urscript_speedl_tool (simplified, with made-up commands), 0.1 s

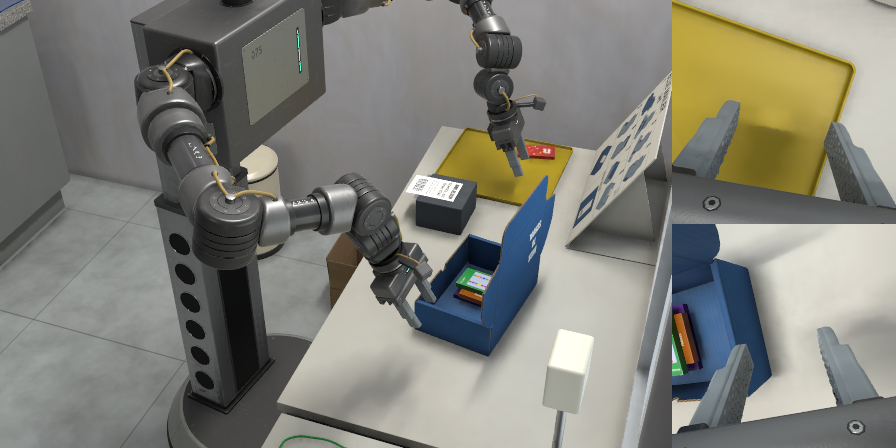R 107 1107 1233, 42 91 3, -51 26 -82, 50. L 387 1170 1805, 35 93 -13, -34 0 -94, 66. Base. Camera 1252, -3 59 80, 100 4 0

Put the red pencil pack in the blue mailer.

right: speedl(in_tool([0.000, 0.000, 0.000, 0.00, 0.00, 0.00]), a=5)
right: rq_move(138)
left: speedl(in_tool([0.013, -0.275, 0.039, 0.06, -0.01, -0.18]), a=5)
left: rq_move(103)
set_base([0.000, 0.000, 0.00])
